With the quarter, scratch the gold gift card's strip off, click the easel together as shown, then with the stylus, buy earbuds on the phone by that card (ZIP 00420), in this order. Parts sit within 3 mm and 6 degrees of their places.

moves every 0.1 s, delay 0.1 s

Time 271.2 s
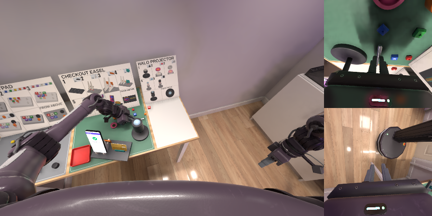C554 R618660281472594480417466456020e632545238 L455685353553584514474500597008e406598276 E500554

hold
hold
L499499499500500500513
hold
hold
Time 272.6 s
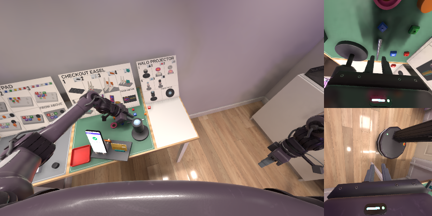C554 R618659281472594480417466456020e633545238 L454678353553584514474500597021e402596274 E500554

L496453499
L497453499
L497453498
L496453498e488479504
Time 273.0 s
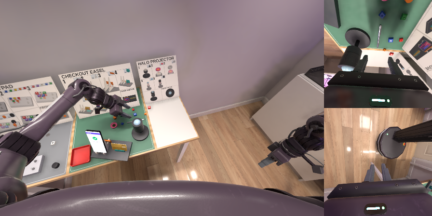C554 R618659281472594480417466456020e633545238 L453657353553584514474500597060e395590273 E500554

L496457498e487474506
L498475498e493483505
L499492498
hold
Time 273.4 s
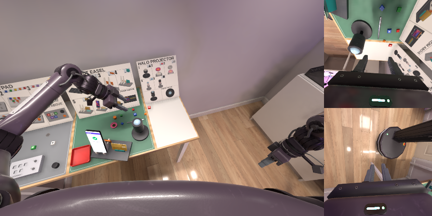C554 R618659281472594480417466456020e633545238 L452640353553584514474500597060e390582274 E500554

hold
L500500499
hold
hold
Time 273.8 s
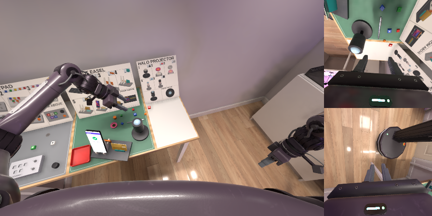C554 R618659281472594480417466456020e633545238 L452640352553584514474500597060e390581273 E500554

hold
hold
hold
hold
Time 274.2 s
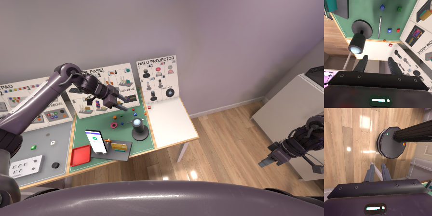C554 R618659281472594480417466456020e633545238 L452640352553584514474500597060e390581274 E500554

hold
hold
hold
hold
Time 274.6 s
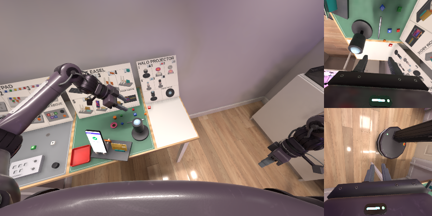C554 R618659281472594480417466456020e633545238 L452641352553584514474500597060e390581274 E500554

done
